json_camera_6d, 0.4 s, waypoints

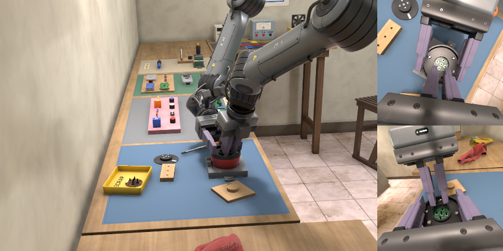R 101 54 1240, 31 55 -78, -95 13 -28, 64. L 108 60 1229, -14 72 68, 92 -16 36, 14. Base. Camera 544, -4 -94 -33
{"right": {"position": [0.101, 0.054, 1.240], "rotation": [0.054, -0.825, -0.562, -0.949, 0.132, -0.285], "gripper": 0.064}, "left": {"position": [0.108, 0.060, 1.229], "rotation": [-0.370, -0.670, 0.644, 0.919, -0.162, 0.360], "gripper": 0.014}, "base": [0.000, 0.000, 0.000]}

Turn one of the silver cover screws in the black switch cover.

{"right": {"position": [0.102, 0.056, 1.242], "rotation": [0.047, -0.819, -0.572, -0.949, 0.142, -0.280], "gripper": 0.064}, "left": {"position": [0.108, 0.061, 1.229], "rotation": [-0.347, -0.658, 0.669, 0.931, -0.154, 0.331], "gripper": 0.011}, "base": [0.000, 0.000, 0.000]}
